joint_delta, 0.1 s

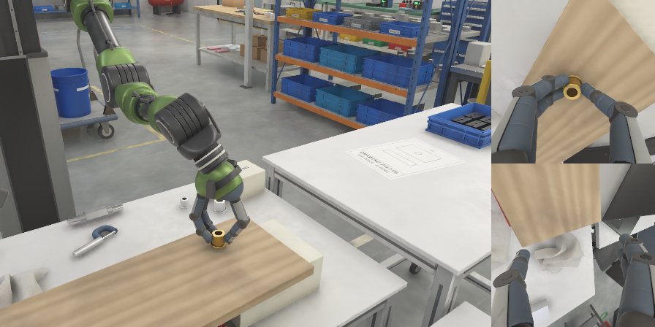R joints -1 68 31 3 -112 5, 831 -199 205, 46 1 -89, 89 -6 46, 126, tips 0 -75 146, 12 74 147, -12 74 147. L joints -4 54 46 -25 -68 -139, 811 212 132, 0 -1 -100, 83 56 0, 18, tips 0 19 144, 12 -15 146, -12 -18 146. Torso joints 605. Camera 1396 -146 613, -73 52 -43, 57 82 2

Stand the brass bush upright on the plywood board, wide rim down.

L500499500500502502485t500485494i500509497m500513495
